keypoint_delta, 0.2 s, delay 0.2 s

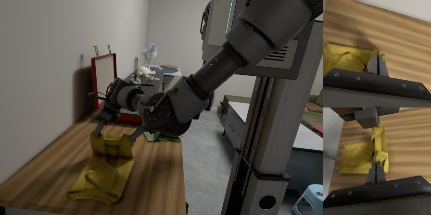R -75 393 793, -67 74 -7, -10 0 100, 2. L -220 389 798, -44 90 3, 6 0 100, 4. Base. Camera 520, 3 31 95, 99 -10 0

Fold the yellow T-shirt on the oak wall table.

R500500503501500496500500505 L500501505501500496501500505 B500500501
